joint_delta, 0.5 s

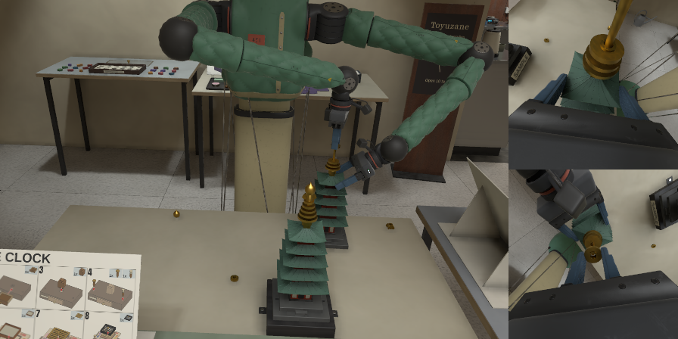R joints 92 4 -104 109 87 -77 32, 535 237 367, 0 -1 -100, 95 -30 0, 29. L joints 68 73 -105 119 130 -33 -87, 535 257 237, -2 -81 -58, -100 3 0, 92. Torso joints 839. Base. Camera 1816 -12 889, -90 -1 -44, -2 100 3

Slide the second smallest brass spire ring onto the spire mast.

R493499495499491504502492 L500499500499502499500495 B500500500
